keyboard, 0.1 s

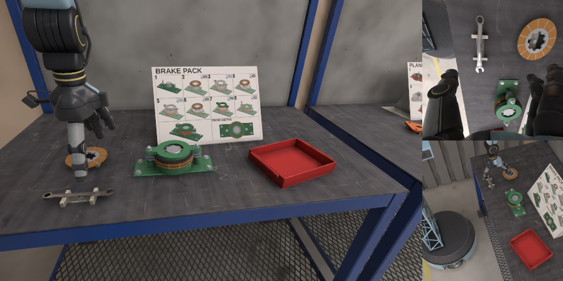R -294 316 499, -1 100 6, -17 -6 98, 152, tips 0 -89 178, 30 114 165, 0 89 179, -30 114 166. Base. Camera 447, 2 49 87, 100 -4 0

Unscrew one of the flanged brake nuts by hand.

> index 0 3 -3 ring 0 3 -2
